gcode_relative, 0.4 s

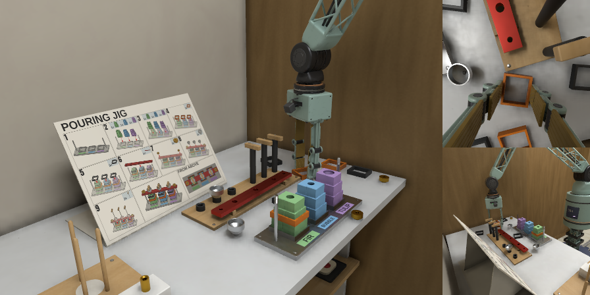R 852 -223 28, 0 -1 -100, 91 -41 0, 56. Camera 323 697 456, 66 -68 -32, -72 -69 -3

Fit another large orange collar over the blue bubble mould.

G91 G1 X-0.2 Y0.7 Z23.0 A0.0 B0.0 C0.0 S49.3
